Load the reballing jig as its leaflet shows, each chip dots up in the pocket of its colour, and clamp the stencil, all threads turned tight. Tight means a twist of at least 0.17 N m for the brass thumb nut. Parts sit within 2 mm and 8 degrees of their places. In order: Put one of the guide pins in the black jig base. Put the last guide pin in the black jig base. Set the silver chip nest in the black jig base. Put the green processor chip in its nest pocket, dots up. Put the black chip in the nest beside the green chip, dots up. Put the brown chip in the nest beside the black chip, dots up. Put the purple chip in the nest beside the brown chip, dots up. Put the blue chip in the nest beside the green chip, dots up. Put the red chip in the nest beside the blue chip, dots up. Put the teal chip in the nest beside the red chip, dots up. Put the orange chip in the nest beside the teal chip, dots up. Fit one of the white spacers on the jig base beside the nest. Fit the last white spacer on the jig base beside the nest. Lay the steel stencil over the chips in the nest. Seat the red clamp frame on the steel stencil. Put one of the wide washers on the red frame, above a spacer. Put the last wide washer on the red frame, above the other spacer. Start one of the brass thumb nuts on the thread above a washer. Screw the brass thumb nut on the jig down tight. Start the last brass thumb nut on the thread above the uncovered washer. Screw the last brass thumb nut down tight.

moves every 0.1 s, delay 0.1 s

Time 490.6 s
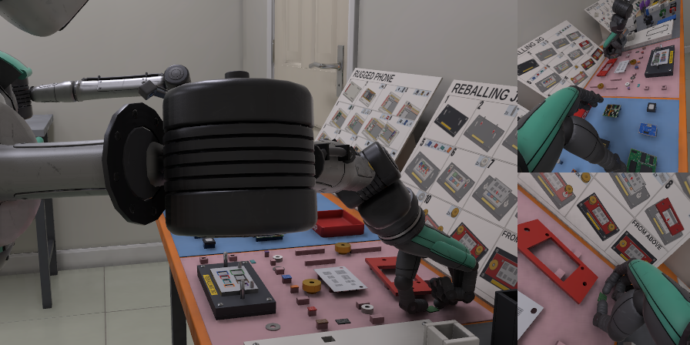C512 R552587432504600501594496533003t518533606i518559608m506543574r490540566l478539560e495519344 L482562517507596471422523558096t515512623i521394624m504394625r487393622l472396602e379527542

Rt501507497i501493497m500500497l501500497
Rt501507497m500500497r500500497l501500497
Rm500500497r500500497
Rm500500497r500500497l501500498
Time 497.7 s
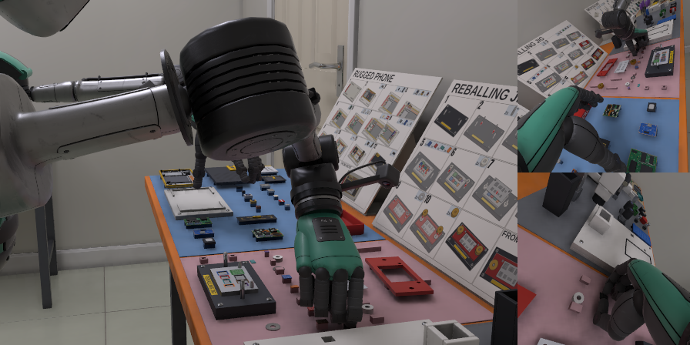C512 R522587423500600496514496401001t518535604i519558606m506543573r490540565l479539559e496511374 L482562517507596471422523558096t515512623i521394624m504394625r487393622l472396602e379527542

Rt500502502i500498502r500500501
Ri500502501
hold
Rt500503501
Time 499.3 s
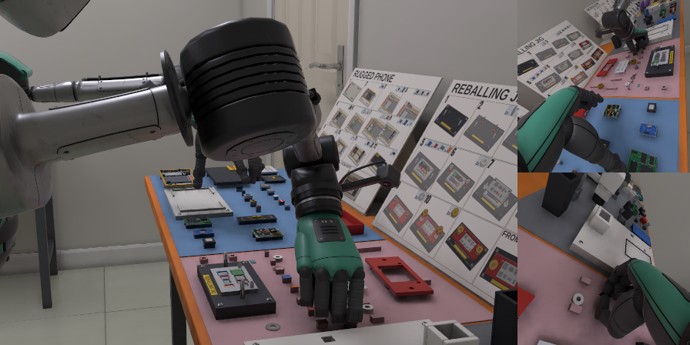C512 R522587423500600495514495401000t518542604i519556605m506543571r490540563l479539556e496511374 L482562517507596471422523558096t515512623i521394624m504394625r487393622l472396602e379527542

Rt500503499i500496499m500500497r500500497l500501498
Ri501495499m500500497r500500497l501501498
R499500501m500500497l500501498
R497493502500496500500t500503499i500496499m500500497r500501498l500501498
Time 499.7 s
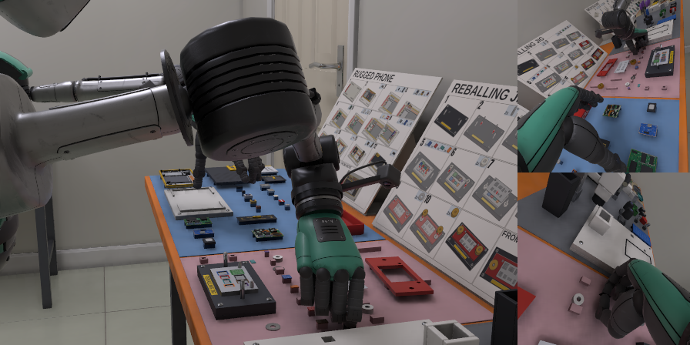C512 R522587423501600495514495401000t518542604i519555606m506543567r490540559l479540554e496511374 L482562517507596471422523558096t515512623i521394624m504394625r487393622l472396602e379527542

R495485504500490500500i500497499m500500497r500501498l500501498
R488482508500479500500t500503499m500501498
R479486513500470500500m500501498r499501499l500501499e495481496
R475490517500465500500m500501499e495482495
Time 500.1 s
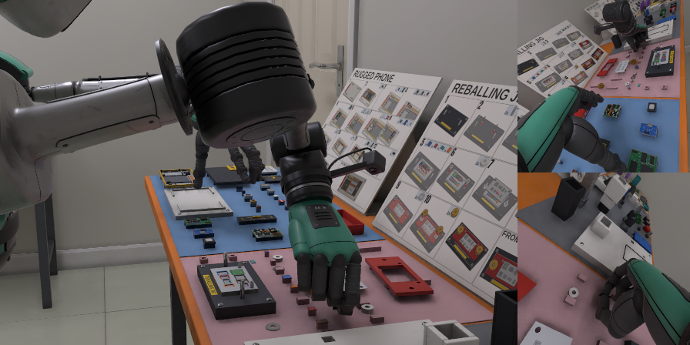C512 R520582425501600496530495405000t518542605i519555606m506544564r490541557l479541552e495507373 L482562517506595471422523558096t515512623i521394624m504394625r487393622l472396602e379527542

R474492518500464500500r499502499e495484497
R474494518500464500500i500498499e496488496
R474495518500464500500t500502499e496488495
R474497517500464501500l500499500e496489494
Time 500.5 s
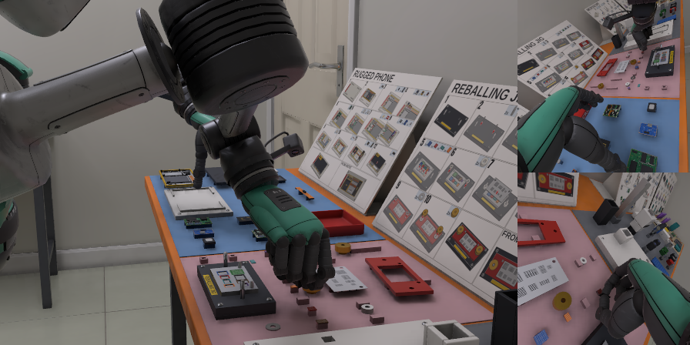C512 R509579432503600497574495433000t518542605i519555607m506545563r490542556l478542551e493500371 L482562517507595471422523558096t515512623i521394624m504394625r487393622l472396602e379527542

R474496518500465501500m500500501
R474497518501465500500r500500501
R475498517501465500500l501500501
R479504513500469500500e499496492
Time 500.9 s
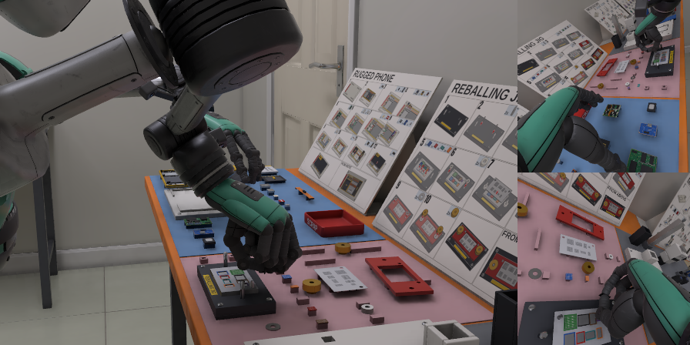C512 R496577441504600499599496487000t518542605i519555607m506545564r490542557l478541551e491497368 L482562517507595471422523558096t515512623i521394624m504394625r487393622l472396602e379527542

R486508509500476500500
R493507505501487501500
R498503501501495501500
hold
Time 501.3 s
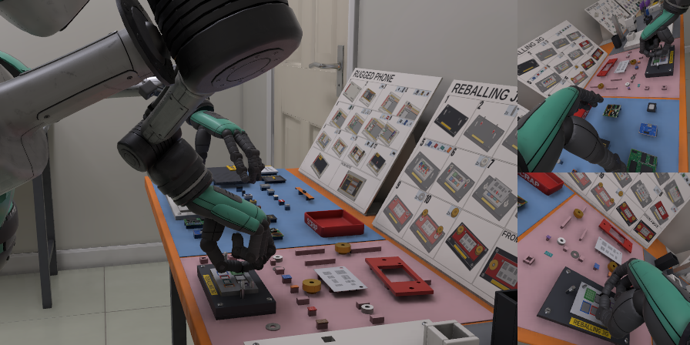C512 R491580445504600500599496516000t518542605i519555607m506545564r490543557l478542552e492497366 L482562517507596471422523558096t515512623i521394624m504394625r487393622l472396602e379527542

hold
R500489500500501499500
R498479502500502499500
R491476512501503497500
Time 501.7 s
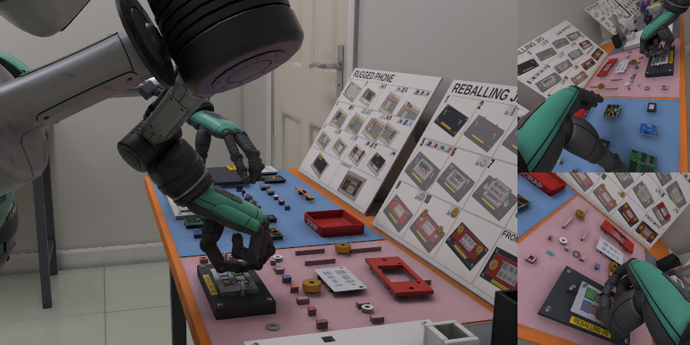C512 R491577445504600501599496516000t518542605i519555607m506545564r490543557l478542552e491495365 L482562517506596471422523558096t515512623i521394624m504394625r487393622l472396602e379527542

R483479526501503495500e491488532
R475493538500504494500e489494552
R472508543500504494500
R475523537501504494500e493526557
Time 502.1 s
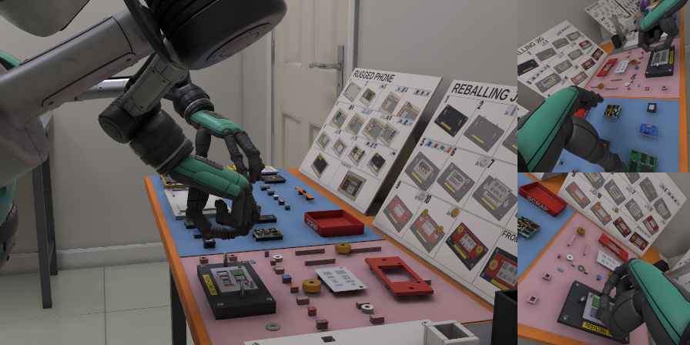C512 R485571454510599501599490512000t518542605i519555607m506545564r490543557l478542552e488492378 L482562517507596471422523558096t515512623i521394624m504394625r487393622l472396602e379527542

R481530528501504494500e500543545 Le500500500
R490529515501503496500e504544527
R496523505501502497500e504533513
R499513499e503518504
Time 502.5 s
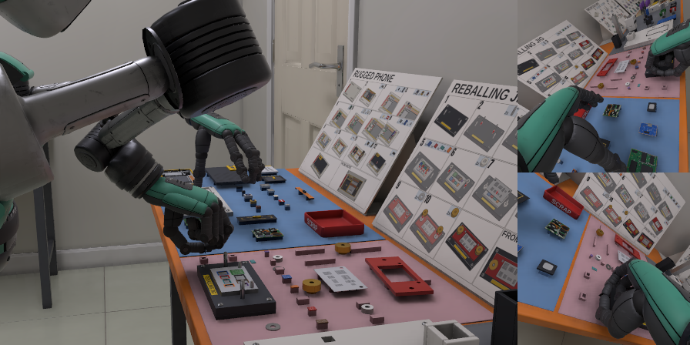C512 R477581467518598501598482506000t518542605i519555607m506545564r490543557l478542552e487507398 L482562517506596471422523558096t515512623i521394624m504394625r487393622l472396602e379527542

R499505499
hold
hold
R500502500
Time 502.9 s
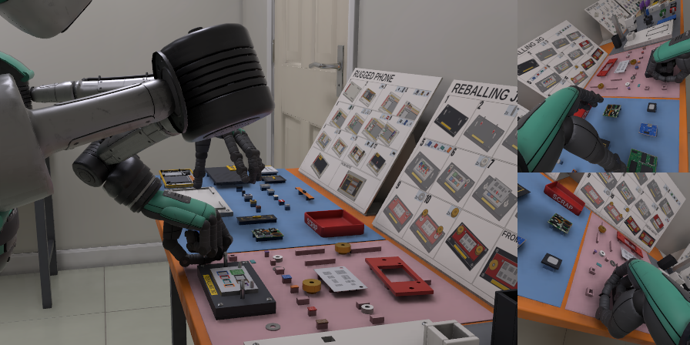C512 R477585467519598501598481505000t518542605i519555607m506545564r490543557l478542552e488511399 L482562517507596471422523558096t515512623i521394624m504394625r487393622l472396602e379527542

R500504500e502510500
R500505500e503513499
Re503510498
R501501499
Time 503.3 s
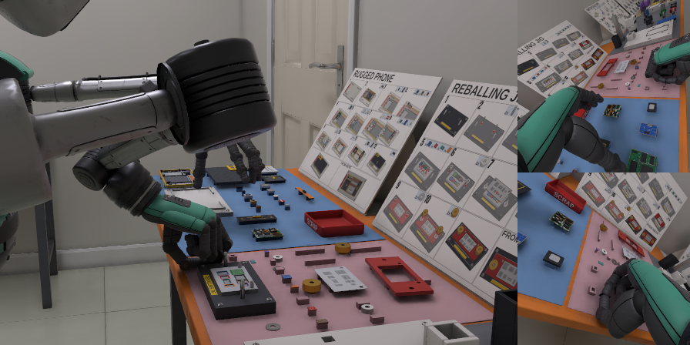C512 R477586467519598502598481505000t518542605i519555607m506545564r490543557l478542552e489515398 L482562517507596471422523558096t515512623i521394624m504394625r487393622l472396602e379527542

hold
hold
R498501500t500501500e501504500
R496501499i500499500e501509501
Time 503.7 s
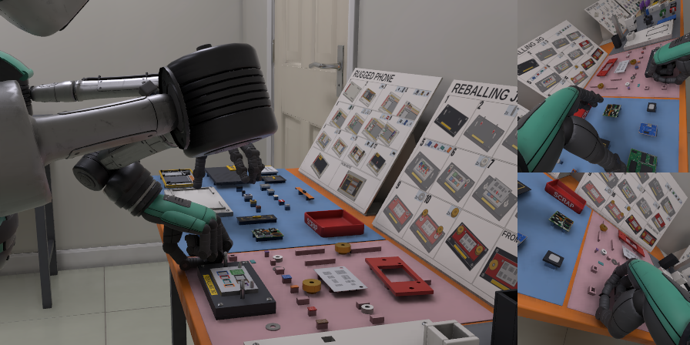C512 R477586467519598502598481505000t518542605i519555607m506545564r490543557l478542552e489516398 L482562517507596471422523558096t515512623i521394624m504394625r487393622l472396602e379527542

R495500499499500502500t500499500i500501500e503511498
R495500499499500504500t500498500i500501500e504512496
R495499500500500507500t500497500i500502500e505512493
R496498500500499508500t500497500i500503500e506512490
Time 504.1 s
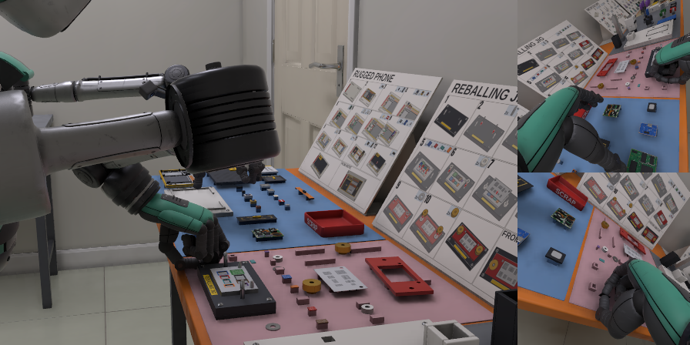C512 R475586467515599501599485505000t518541605i519556607m506545564r490543557l478542552e490520397 L482562517507596471422523558096t515512623i521394624m504394625r487393622l472396602e379527542

R498496500500499508500t500492502i499506500m500500502r500499501l500499501e505511490
R499495500500500508500t500491502i499507500m500499505r500498504l500498504e505510491
R501493500t500492502i499506501m500500506r500499504l500499503e503504494
R503491500t500495501m500500506l500499503
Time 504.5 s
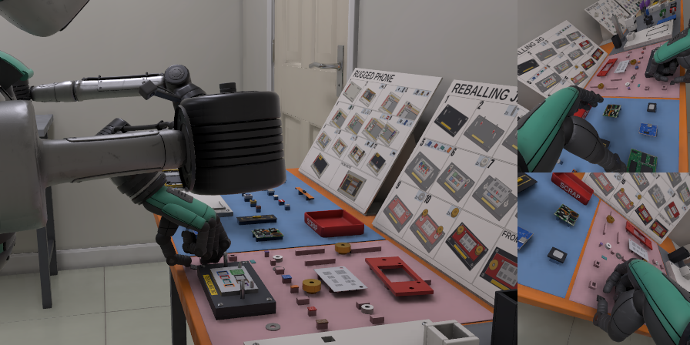C512 R473585467503600501600497506006t518532607i518563607m506544567r490541560l478540554e492525393 L482562517507596471422523558096t515512623i521394624m504394625r487393622l472396602e379527542

R502493500500500499500t500498500m500500505r500500502l500500503
Rt500499499m500499504r500500502
Rr500500502l501500502
Rr500500502l501500502
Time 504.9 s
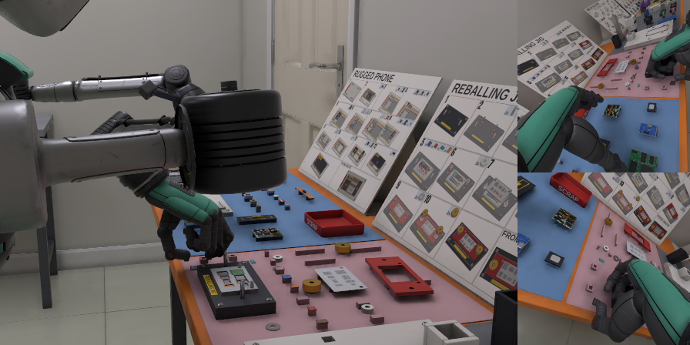C512 R474583467504600501600496506010t518529606i518565608m506543574r490541563l478540558e492524393 L482562517507596471422523558096t515512623i521394624m504394625r487393622l472396602e379527542

Rt500502500i500497500r500499503l501499502
R497499499500501500500t500504499i500496499r500499502l501500501
R494498499500503500500t500502500i500498500l500500501
Rt500504499i501496498l500500499
Rt501508497i502492496m500500497r500500497l500500497
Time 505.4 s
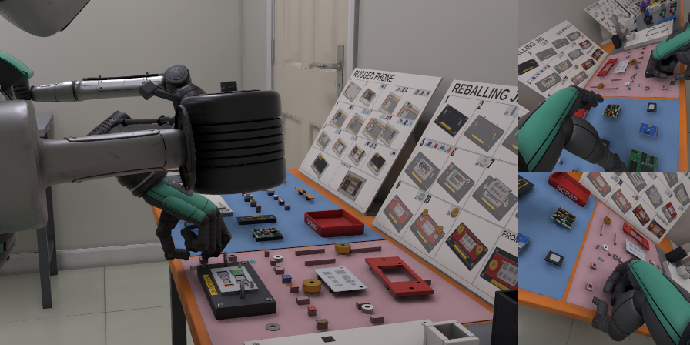C512 R473582467504600501600496503006t518532606i518562608m506543574r490540566l479539560e492524394 L482562517507596471422523558096t515512623i521394624m504394625r487393622l472396602e379527542

R500500500t500499500i500499500m500501500r500500501l501500500
Rt500497501i499503502r500500501l500500501
Rm500500502l500500502
R500503500
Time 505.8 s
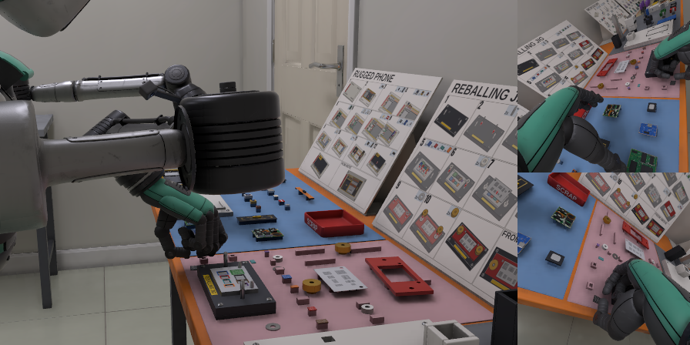C512 R473582467504600501600496503003t518534605i518560607m506544573r490540565l479539559e492524394 L482562517507596471422523558096t515512623i521394624m504394625r487393622l472396602e379527542

R500506500
R500510500
R500512500e500512500
R500509500e500511500
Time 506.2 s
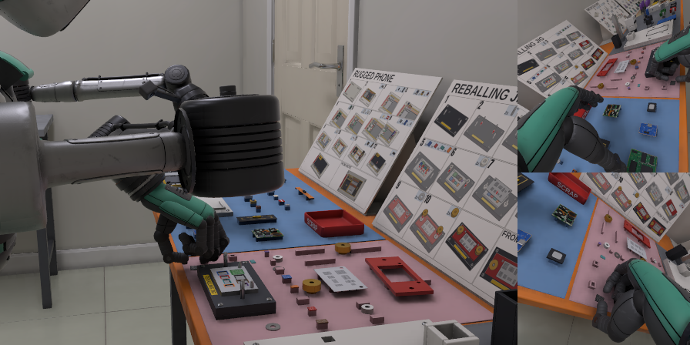C512 R473585467504600501600496503006t518532606i518562608m506543574r490540566l478539560e492526394 L482562517507596471422523558096t515512623i521394624m504394625r487393622l472396602e379527542

hold
Rt500500501
hold
Rt500502501i500498500
Rt500504501i501496501
hold
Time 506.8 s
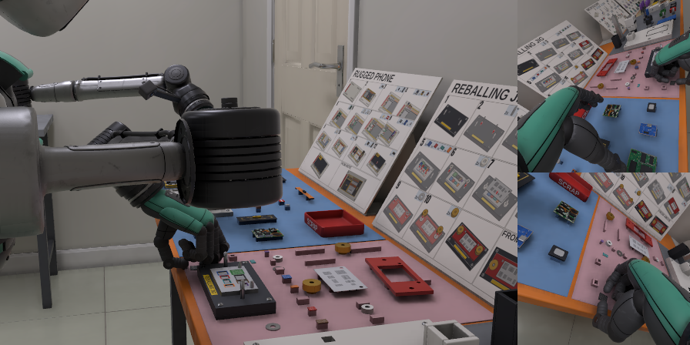C512 R473586467504600501600496503006t518532606i518562607m506543574r490540566l478539560e492528394 L482562517507596471422523558096t515512623i521394624m504394625r487393622l472396602e379527542

Ri500495501
Ri500495500
Rt500502500i500495500
Rt500499499i500499499
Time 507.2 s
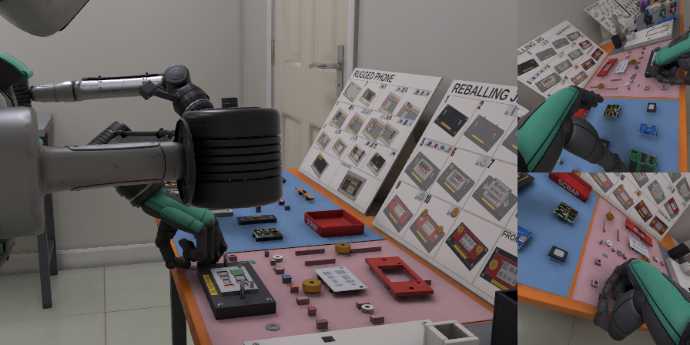C512 R473586467504600501600496503001t517535606i518557608m507543574r490540566l478539560e492528394 L482562517507596471422523558096t515512623i521394624m504394625r487393622l472396602e379527542

Rt501502498i501496498m500500499r500500499l501500499
Rt501506497i501494497m500500497r500500497l501500497
R499503499i501493497
Rt501507497m500500497r500500497
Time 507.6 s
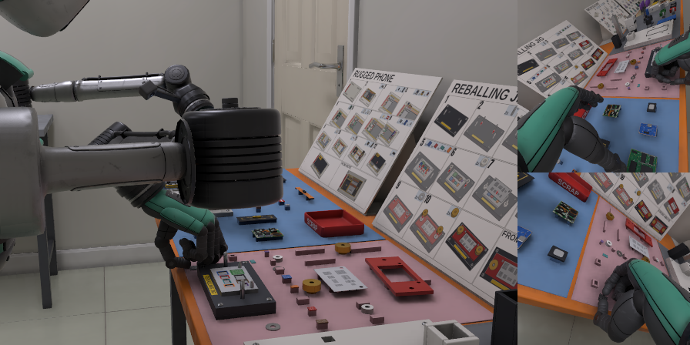C512 R473586467504600501600496503001t518535605i518557607m507543572r490540564l479539557e492528394 L482562517507596471422523558096t515512623i521394624m504394625r487393622l472396602e379527542

Rm500500497r500500497l501500497
Rm500500497
Rm500500497r500500497
Rm500500497r500501497l500500498
R499501499
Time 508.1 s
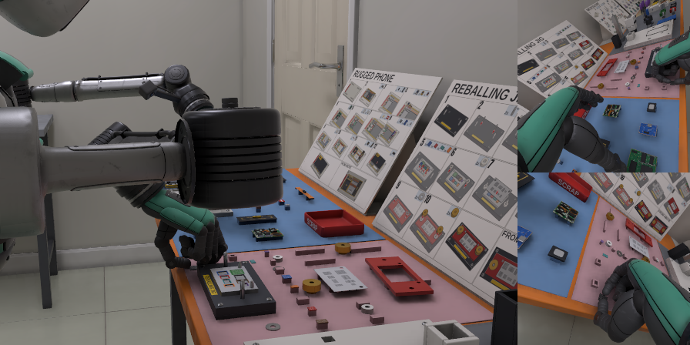C512 R473586467504600501600496503001t518535605i518557607m507543567r490540560l479539554e492528394 L482562517507596471422523558096t515512623i521394624m504394625r487393622l472396602e379527542

R499493499t500505498i501494497m500500497r500501497l500501498
R501482498499499500500i501494498m500500497r500501498
R509471490500497500500t500504498i501495498e506477484
R518469479500496500500m500501498r500501499l500501499e509459469
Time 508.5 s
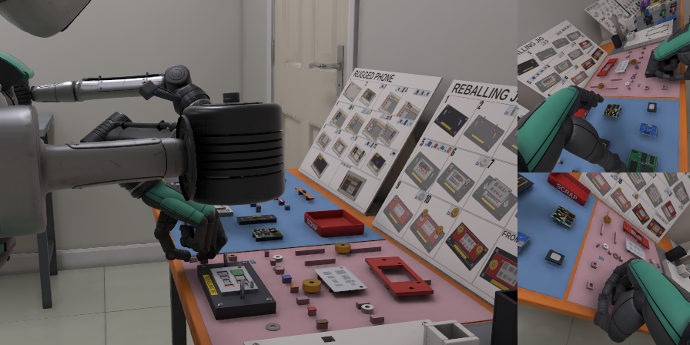C512 R474580465504600501600496505001t517534606i518557608m507543564r490541557l479540552e493524391 L482562517507595471422523558096t515512623i521394624m504394625r487393622l472396602e379527542

R526475467500495500500e510460454
R531485461500495500500i501496498r499501499e510477444
R532497461500495501500m500501500r499501499e508492442
R528507466500495500500
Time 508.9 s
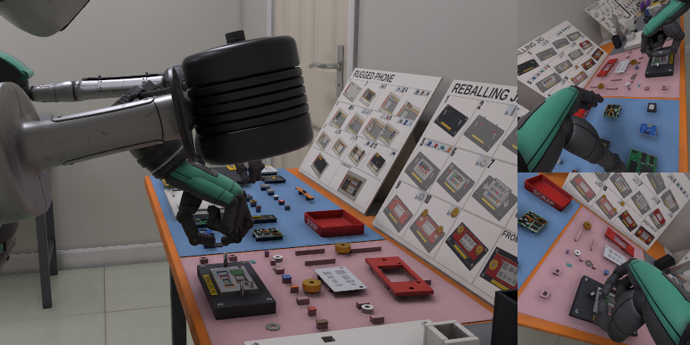C512 R485573452504600501599496511001t517534606i519557608m507544563r490542556l478541551e496513375 L482562517507595471422523558096t515512623i521394624m504394625r487393622l472396602e379527542

R517515480500496500500t500503499m500500501r500501500
R506519493499498500500
R501513500
R499505501t500505498i500496498
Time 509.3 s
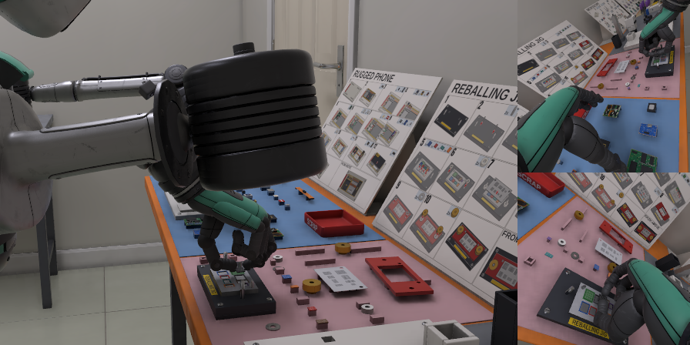C512 R491579445503600501599497516001t517534606i519556608m507545563r490543556l478541551e497515361 L482562517507596471422523558096t515512623i521394624m504394625r487393622l472396602e379527542

hold
hold
R501501499
R501502500500499500500
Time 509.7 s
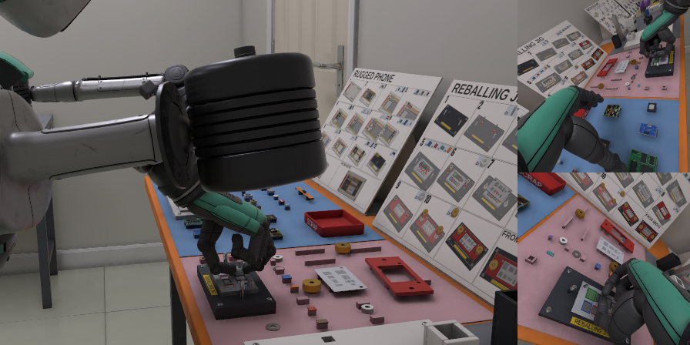C512 R491580445504600501599496516001t517534606i518556608m507545564r490543556l478541551e497516362 L482562517507596471422523558096t515512623i521394624m504394625r487393622l472396602e379527542

R501502500
R500502500
hold
hold
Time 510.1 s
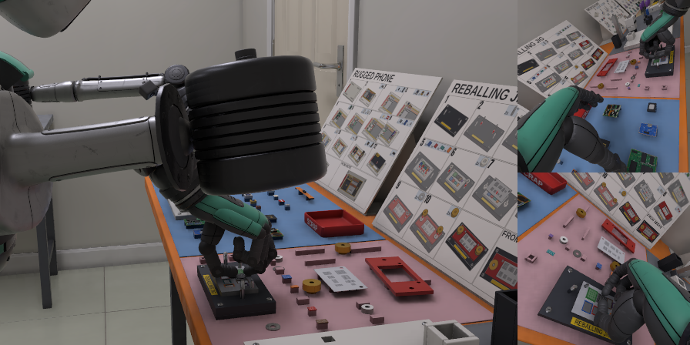C512 R491581445503600501598496517001t517534606i518556608m507545564r490543556l478541551e497516362 L482562517507596471422523558096t515512623i521394624m504394625r487393622l472396602e379527542

hold
Rt500502499i500498499
Rt500499500i500499500
Ri500501500
Rt500498500i500502500
Rt500497500i500503500
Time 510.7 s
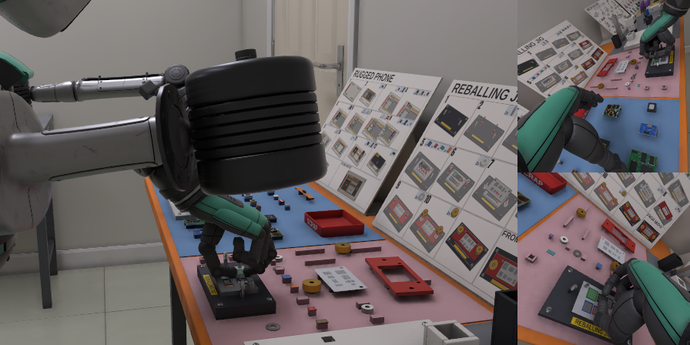C512 R491581445503600501598496517002t517534606i518556608m507545564r490543556l478541551e497516362 L482562517507596471422523558096t515512623i521394624m504394625r487393622l472396602e379527542

Rt500496500i499504500
Rt500495501i499506500m500499504r500499502l500499502
Rt500497500m500499507r500497504l500498505
Rm500499507r500498506
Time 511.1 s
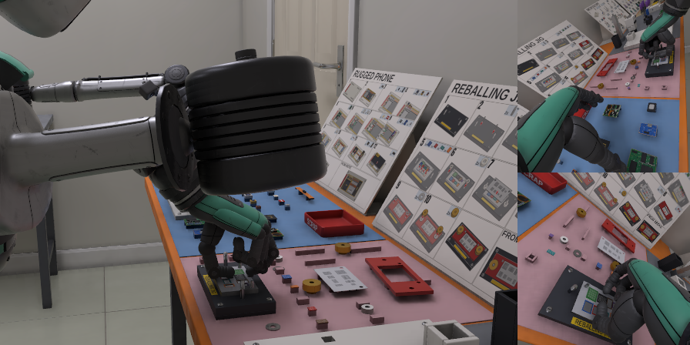C512 R491581445504600501598496517009t517529606i518562608m507544566r490542557l478541552e497516362 L482562517507596471422523558096t515512623i521394624m504394625r487393622l472396602e379527542

Rm500500506r500499503
R501494498m500500504r500500502l501500502
R503484496r500500502l501500502
R512481487t500501500
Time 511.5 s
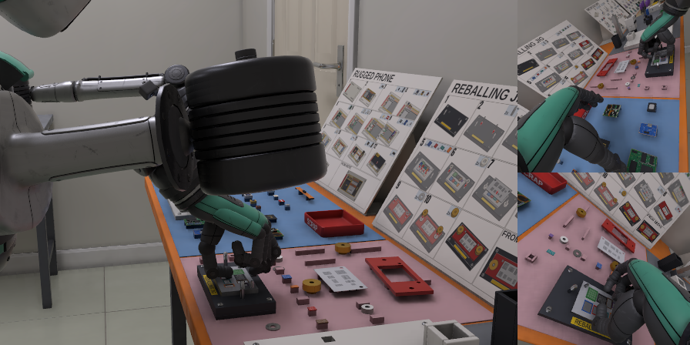C512 R492580445503600501598496517011t517528606i518564608m507543573r490540562l478539556e497516361 L482562517507596471422523558096t515512623i521394624m504394625r487393622l472396602e379527542

R523487475r500500502l500500502e495493463
R532495465r500500502l500500502e492498452
R535499461r500500502e488502450
R535504462500500501500m499500501r500500502e486506453
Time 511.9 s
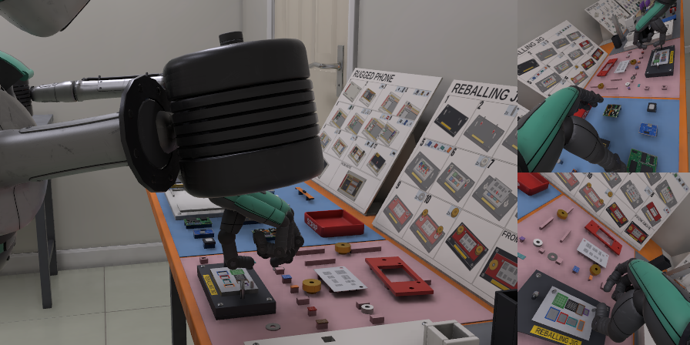C512 R501574435504600501598496517010t517529606i518564608m507543573r490540564l478539559e495514347 L482562517507595471422523558096t515512623i521394624m504394625r487393622l472396602e379527542

R533505464e484506458
R526511471
R516515483
R507515493
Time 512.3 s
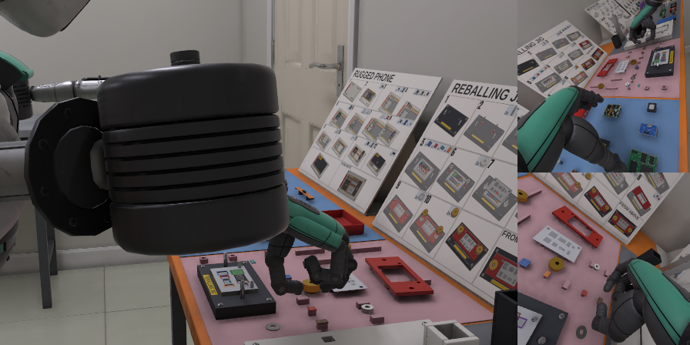C512 R514577420503600501599497517009t517529606i518564608m506543574r490540566l478539560e489517330 L482562517507595471422523558096t515512623i521394624m504394625r487393622l472396602e379527542

R502507498
hold
hold
hold
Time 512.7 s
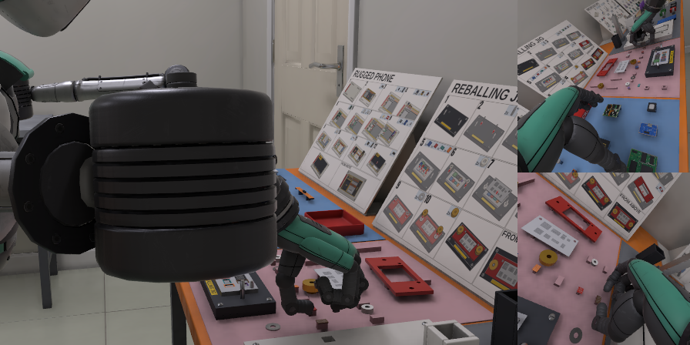C512 R516581418503600501599497517009t517529606i518564608m506543574r490540566l478539560e488519328 L482562517507596471422523558096t515512623i521394624m504394625r487393622l472396602e379527542

R500500500
R500502500t500501500i500498499
R500505500500501500500t501504499i501495498m500500499r500500499l501500499
R500508500t500501500i500498499m500501500r500500499l501500500
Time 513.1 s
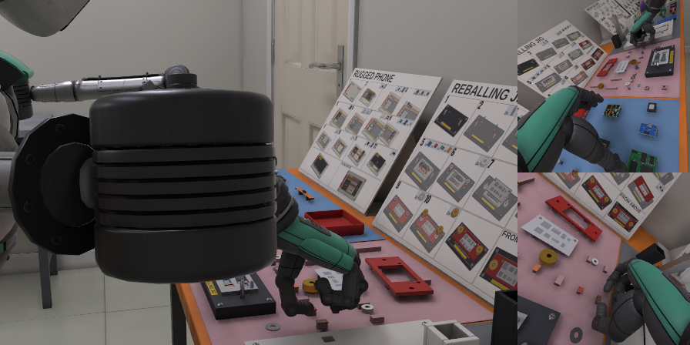C512 R516582418503600501599497516008t517530606i518563607m506543574r490540566l479539560e488519328 L482562517507596471422523558096t515512623i521394624m504394625r487393622l472396602e379527542

R501508500t501505498i501495498m500500498r500500498l500500498
R500506500t500500501i500501501m500500501r500500501l500500501
Rr500500501
Rl500500501
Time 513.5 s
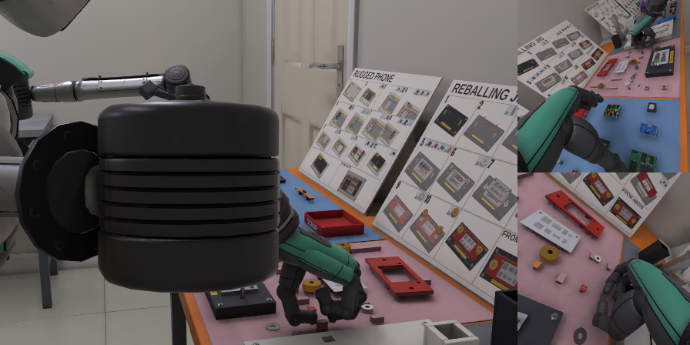C512 R516585418503600501599497516004t518533606i518561607m506543573r490540565l479539559e489520329 L482562517507596471422523558096t515512623i521394624m504394625r487393622l472396602e379527542

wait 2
Rt500505500i500495500
hold
Ri500495500
Rt500498499i500499499
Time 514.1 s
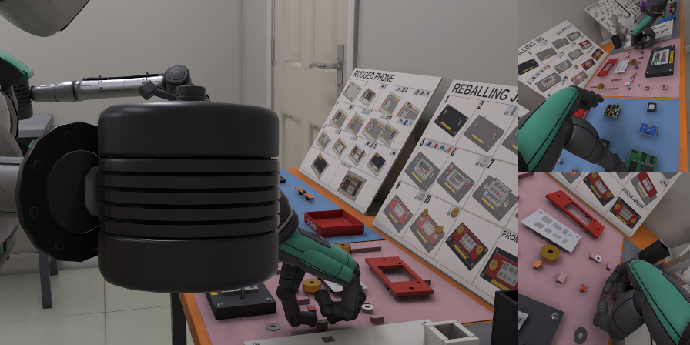C512 R516585418503600501599497516001t518535607i518559608m506543574r490540566l478539560e489520329 L482562517507596471422523558096t515512623i521394624m504394625r487393622l472396602e379527542

Rt500500498i500498498m500501498r500500499l501500499
Rm500500497r500500497l501500497
R500500500i500497499m500500497
Rm500500497r500500497
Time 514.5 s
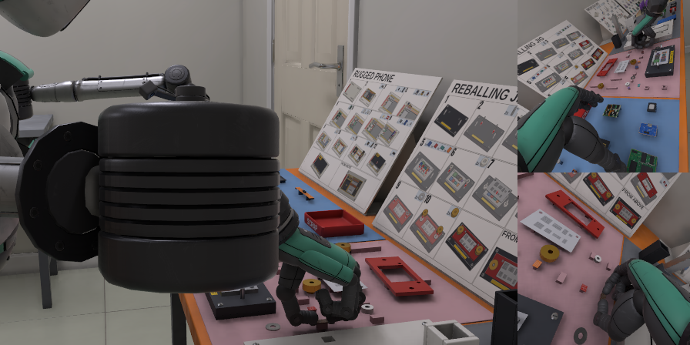C512 R516585418503600501599497516002t517535605i518559608m506544572r490540565l479539559e489521329 L482562517506596471422523558096t515512623i521394624m504394625r487393622l472396602e379527542

Rm500500497r500501498l500501498
Rt500501500r500501498
Rr500501498
R499496500l500500499
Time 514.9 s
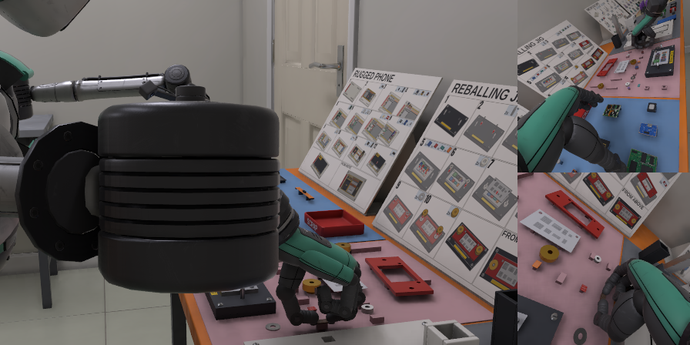C512 R516585418503600501599497516001t517534605i518558608m506543569r490541562l479540556e489521329 L482562517507596471422523558096t515512623i521394624m504394625r487393622l472396602e379527542

R499491500
R496484503t500501500
R491478508t500502500i500498499e502487507
R482479517
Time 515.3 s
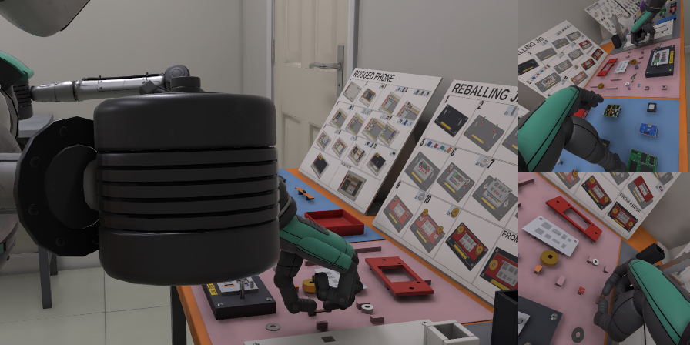C512 R515580419503600501599497516000t517535606i518557608m506543569r490541561l479540555e489519329 L482562517507596471422523558096t515512623i521394624m504394625r487393622l472396602e379527542

R473484526
R467490532
R465494534e513492543
R466500531e510494543
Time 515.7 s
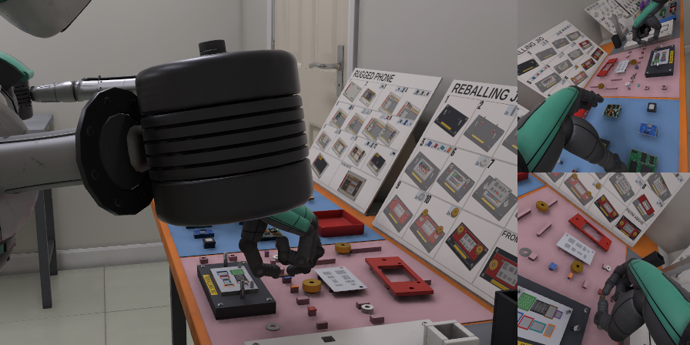C512 R503574431503600501599497516000t517535606i518557608m506543569r490541561l479540555e493515340 L482562517507596471422523558096t515512623i521394624m504394625r487393622l472396602e379527542

R470505528e508498539
R479510520
R490515509
R498513501
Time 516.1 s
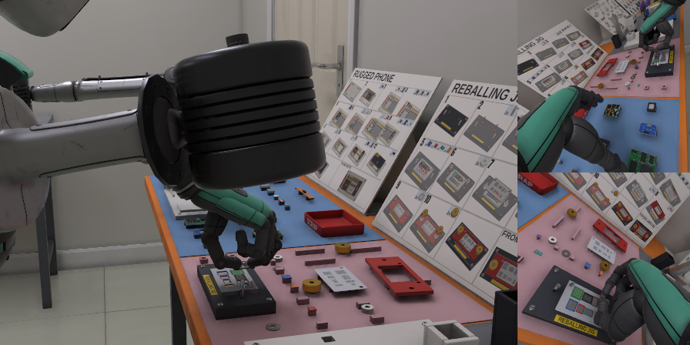C512 R492577441503600501599497516000t517535606i518557608m506543569r490541561l479540555e496514356 L482562517506596471422523558096t515512623i521394624m504394625r487393622l472396602e379527542

R500507499
hold
hold
hold
R500500500500501500500
